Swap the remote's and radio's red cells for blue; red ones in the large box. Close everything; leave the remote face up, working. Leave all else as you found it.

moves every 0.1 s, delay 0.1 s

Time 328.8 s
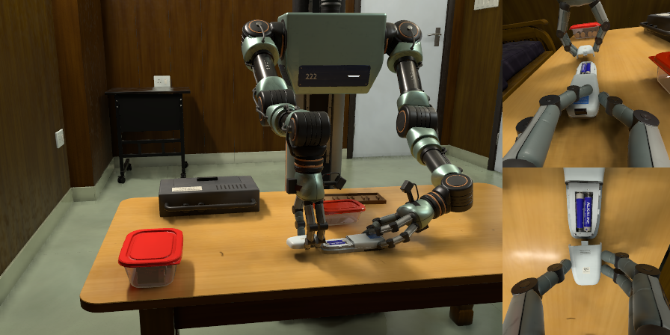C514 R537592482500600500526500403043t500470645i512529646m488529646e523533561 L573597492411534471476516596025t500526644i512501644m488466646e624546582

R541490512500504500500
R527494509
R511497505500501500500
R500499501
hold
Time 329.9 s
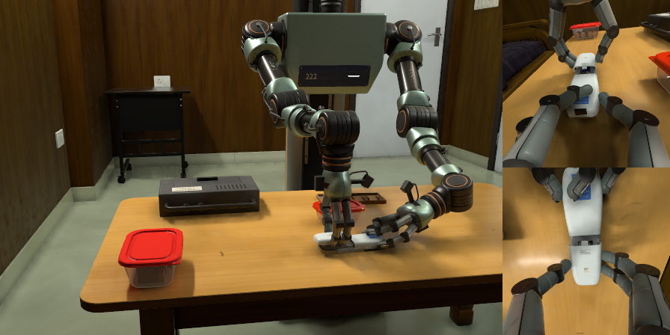C514 R548594485500600500520500402043t500470645i512529646m488529646e529533563 L573597492411534471476516596025t500526644i512501644m488466646e624546582

R501505501499500502500
R500505501
R501503501499500502500
R503503502 Lt500481493i500494503m500529491
R506502503 Lt500482494m500528492
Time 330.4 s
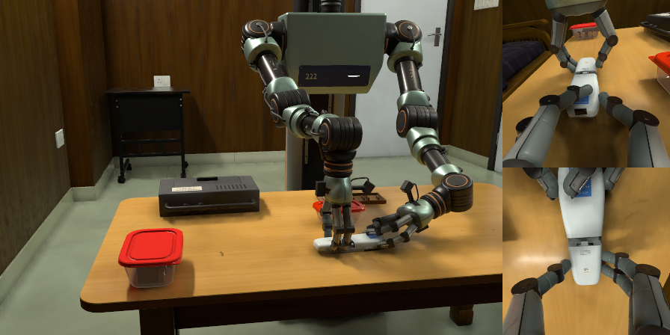C514 R548597485497600499521500402043t500470645i512529646m488529646e531533563 L573597492411534471475516596025t500526644i512501644m488466646e624546582

R508502503 Lt500479492m500530491
R508502503 Lt500477490i500496502m500532489
R505502503 Lt500475489m500533489
hold
hold
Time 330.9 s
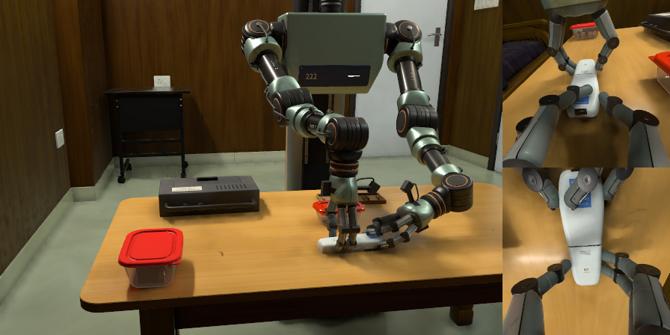C514 R551597486497600499521500402043t500470645i512529646m488529646e532532563 L573597492411534471475516596025t500525644i512501644m488466646e624546582

R503501503500500499500t500514496i500489498m500489498
R505501503t500524492i500482496m500482496
R506500503501500498500t500530488i500477493m500476493
R508500503
R510500504t500529489i500476493
